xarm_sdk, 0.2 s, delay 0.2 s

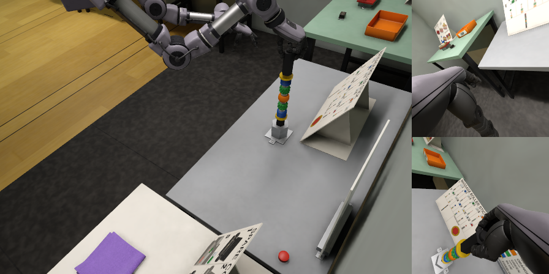R 612 -344 1114, 0 0 -100, 96 -29 0, 28, tips 15 24 125, 22 67 126, 5 68 126, -11 40 66, -27 38 59. L 612 171 848, 0 0 -100, -100 0 0, 96, tips 15 12 123, 26 -105 124, 5 -106 125, -16 -106 122, -40 -102 103. Base. Camera 194 -1187 1705, 8 68 -73, 97 -21 -8
right.set_servo_cartesian([612.5, -344.1, 1114.5, 180.0, -0.2, 73.0])
right.set_gripper_position(252)
right.move_thumb(14.6, 24.2, 124.9)
right.move_index(22.2, 66.9, 125.5)
right.move_middle(5.0, 68.3, 125.8)
right.move_ring(-11.3, 40.1, 65.6)
right.move_little(-27.0, 37.6, 59.2)
left.set_servo_cartesian([612.4, 170.8, 847.7, -180.0, 0.0, -90.0])
left.set_gripper_position(850)
left.move_thumb(15.0, 12.0, 123.1)
left.move_index(25.9, -105.4, 124.4)
left.move_middle(5.0, -106.2, 125.3)
left.move_ring(-16.1, -106.3, 121.7)
left.move_little(-39.7, -102.0, 103.2)
base.move(0.0, 0.0, 0.0)

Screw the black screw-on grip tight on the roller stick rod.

right.set_servo_cartesian([614.3, -345.9, 1113.8, 179.9, -0.2, 30.1])
right.set_gripper_position(108)
right.move_thumb(17.7, 49.4, 117.4)
right.move_index(21.2, 54.7, 122.2)
right.move_middle(5.0, 55.0, 121.3)
right.move_ring(-11.3, 40.0, 61.4)
right.move_little(-27.1, 37.6, 55.6)
left.set_servo_cartesian([612.4, 171.2, 847.8, -180.0, 0.0, -90.0])
